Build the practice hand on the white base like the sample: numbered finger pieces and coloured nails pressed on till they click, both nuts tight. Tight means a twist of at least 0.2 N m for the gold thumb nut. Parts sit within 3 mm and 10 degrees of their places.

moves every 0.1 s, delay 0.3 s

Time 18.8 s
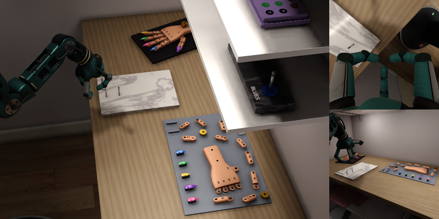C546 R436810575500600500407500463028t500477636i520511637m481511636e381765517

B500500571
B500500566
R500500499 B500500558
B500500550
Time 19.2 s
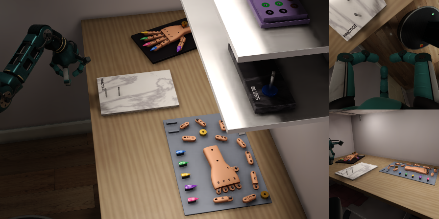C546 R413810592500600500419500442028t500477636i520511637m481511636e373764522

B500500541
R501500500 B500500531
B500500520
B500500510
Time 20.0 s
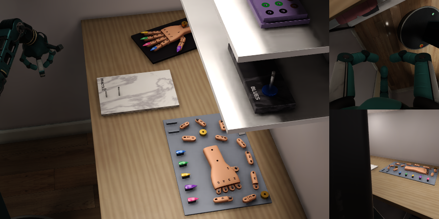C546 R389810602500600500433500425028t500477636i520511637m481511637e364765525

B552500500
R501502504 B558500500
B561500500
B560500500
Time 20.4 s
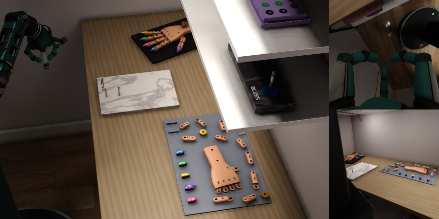C546 R392810618500600501433501425028t500477636i520511637m481511637e368765542

B556500500
B548500500
B539500500
B527500500
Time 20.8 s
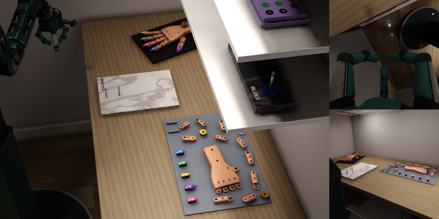C546 R398810644500600500433500425028t500477636i520511637m481511637e373765567

B513500500
B503500497
B499500491
B499500482
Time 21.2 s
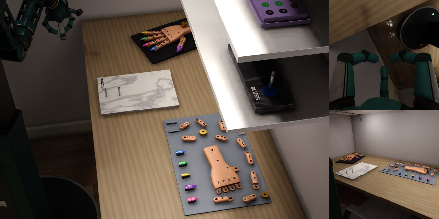C546 R401810657500600500433500425028t500477636i520511637m481511637e375765579

B500500473
B500500465
B500500458
R501500499 B500500451
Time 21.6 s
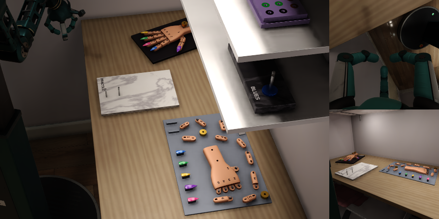C546 R406810654500600500430501429028t500477636i520511637m481511637e377765579

B500500444
B500500438
B500500433
B500500429
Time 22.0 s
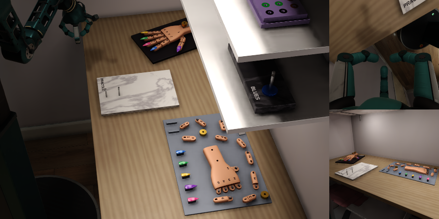C546 R420810649500600500422500438028t500477636i520511637m481511637e381765577

R501500501 B500500425
B500500422
R500500499 B500500419
B500500418
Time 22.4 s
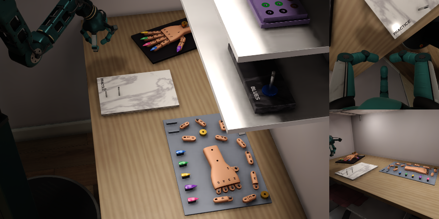C546 R441810635500600500410500455028t500477636i520511637m481511637e388765574

B500500418
R500500500 B500500418
B500500419
B500500422
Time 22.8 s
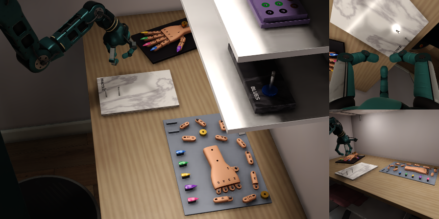C546 R464810611500600500402500482028t500477636i520511637m481511637e397765566

B500500424
B500500428
B500500433
B500500439
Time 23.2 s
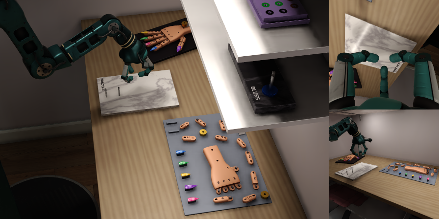C546 R478810586500600500400500506028t500477636i520511637m481511637e403765558

B500500445
R500500501 B500500451
B500500458
B500500466
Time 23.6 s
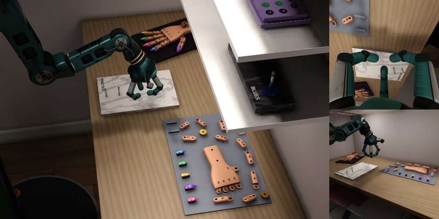C546 R485810564500600500403500525028t500477636i520511637m481511637e405765551

B500500474
R500500501 B500500483
B500500491
hold
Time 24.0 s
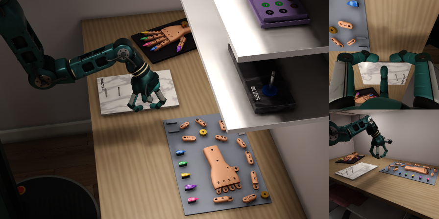C546 R487810552500600500406500535028t500477636i520511637m481511637e406765547

R500499501
hold
R500500500
hold
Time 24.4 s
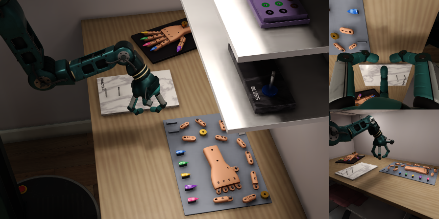C546 R487810550500600500407500536028t500477636i520511637m481511637e406765546

hold
R511500501
R523501502
R535505503
R541513503500499500500
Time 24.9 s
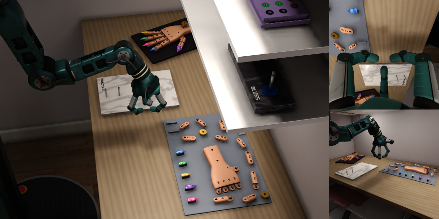C546 R489810550500600500407500536028t500477636i520511637m481511637e408764547

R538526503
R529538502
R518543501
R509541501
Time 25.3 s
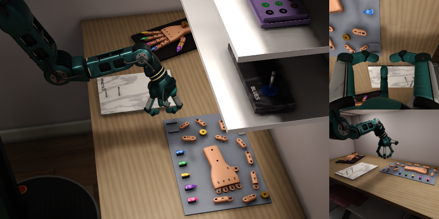C546 R505816551499600500407499535028t500477636i520511637m481511637e423759549

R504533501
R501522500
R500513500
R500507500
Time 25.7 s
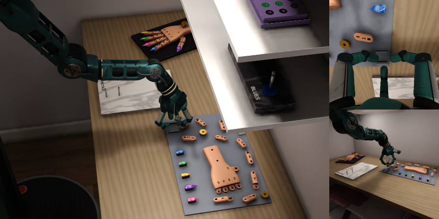C546 R510833552499600500407500535028t500477636i520511637m481511637e432754550

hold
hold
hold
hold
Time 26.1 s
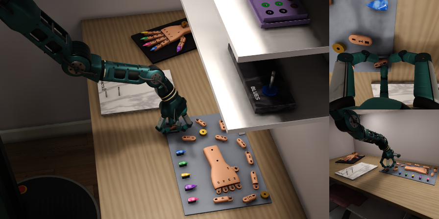C546 R510837552500600500407500535028t500477636i520511637m481511637e434753550

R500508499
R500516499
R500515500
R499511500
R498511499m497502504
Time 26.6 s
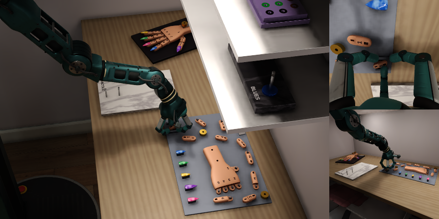C546 R510840552500600500407500536028t500477636i520511637m482511635e436751550

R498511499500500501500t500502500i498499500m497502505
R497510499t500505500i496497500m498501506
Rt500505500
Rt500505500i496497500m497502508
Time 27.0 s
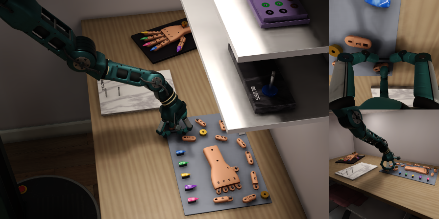C546 R511842552501600501406501535025t500478636i520511637m486508630e439749551

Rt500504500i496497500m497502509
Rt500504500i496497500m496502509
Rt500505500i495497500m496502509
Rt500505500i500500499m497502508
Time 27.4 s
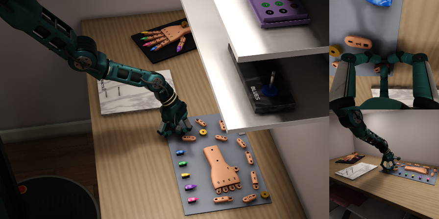C546 R511842552501600501406501535013t500484637i514508637m490506628e440748550

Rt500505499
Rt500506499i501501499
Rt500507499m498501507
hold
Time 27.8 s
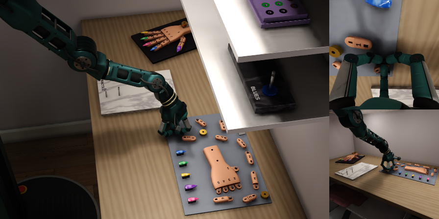C546 R511842552501600502406501535009t500487638i512507636m491505630e440748550

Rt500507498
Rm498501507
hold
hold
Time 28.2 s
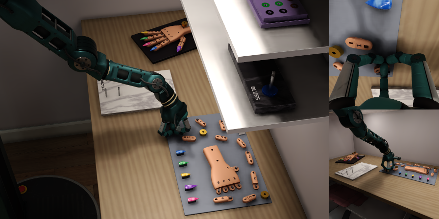C546 R511842552501600502406501535005t500491639i513507636m493504630e440748550

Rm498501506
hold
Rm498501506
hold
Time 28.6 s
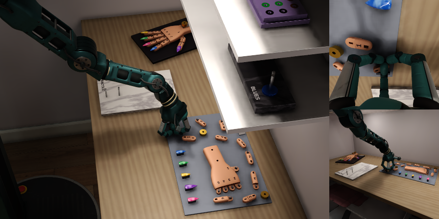C546 R511842552501600501406501535005t500491640i513507636m494504631e440748550

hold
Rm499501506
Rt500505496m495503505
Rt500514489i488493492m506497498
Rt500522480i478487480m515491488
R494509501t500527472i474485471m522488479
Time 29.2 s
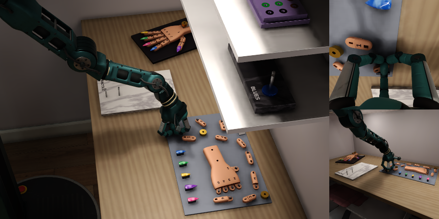C546 R511842552501600501406501535005t500490640i513507636m494503631e440749550

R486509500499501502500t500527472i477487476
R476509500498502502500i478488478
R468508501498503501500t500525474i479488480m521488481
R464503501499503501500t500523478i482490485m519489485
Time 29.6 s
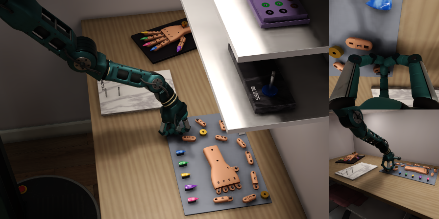C546 R511842551502600502406501535000t500492639i507504631m494504630e437751550

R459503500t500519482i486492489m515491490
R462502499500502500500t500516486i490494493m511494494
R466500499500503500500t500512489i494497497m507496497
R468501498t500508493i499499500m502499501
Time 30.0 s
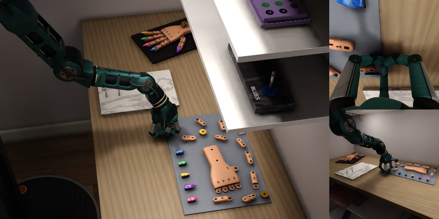C546 R498844551500600501408500539000t500493640i507504632m494504631e419760548

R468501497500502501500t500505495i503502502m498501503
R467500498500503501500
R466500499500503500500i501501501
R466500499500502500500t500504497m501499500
